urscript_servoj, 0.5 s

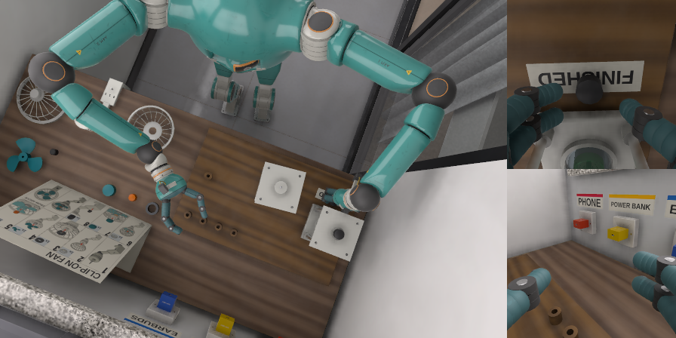R joints 132 61 -122 109 -40 -40 -120, 661 -24 175, 74 66 -7, 67 -75 1, 69, tips 0 -44 145, 12 43 147, -12 43 146. L joints 128 96 -108 98 -77 71 101, 519 418 61, 8 -1 -100, 24 97 1, 47, tips 0 33 145, 12 -32 147, -12 -32 146. Torso joints 368. Base. Camera 542 138 1086, -7 -1 -100, -20 98 0
servoj([2.3123, 1.0703, -2.1356, 1.9027, -0.7068, -0.6939, -2.0933]) # right
rq_move(115) # right
set_thumb([0.000, -0.044, 0.145]) # right
set_index([0.012, 0.043, 0.147]) # right
set_middle([-0.012, 0.043, 0.146]) # right
servoj([2.2356, 1.6726, -1.8886, 1.7177, -1.3364, 1.2437, 1.7638]) # left
rq_move(159) # left
set_thumb([0.000, 0.033, 0.145]) # left
set_index([0.012, -0.032, 0.147]) # left
set_middle([-0.012, -0.032, 0.146]) # left
set_torso([0.368])
set_base([0.000, 0.000, 0.0000])

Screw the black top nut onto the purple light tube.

rq_move(114) # right
set_thumb([0.000, -0.043, 0.145]) # right
set_index([0.012, 0.043, 0.146]) # right
servoj([2.1742, 1.6490, -1.9008, 1.7174, -1.3551, 1.1699, 1.7734]) # left
rq_move(193) # left
set_thumb([0.000, 0.023, 0.145]) # left
set_index([0.012, -0.023, 0.146]) # left
set_middle([-0.012, -0.024, 0.146]) # left
set_base([0.000, 0.000, 0.0004])
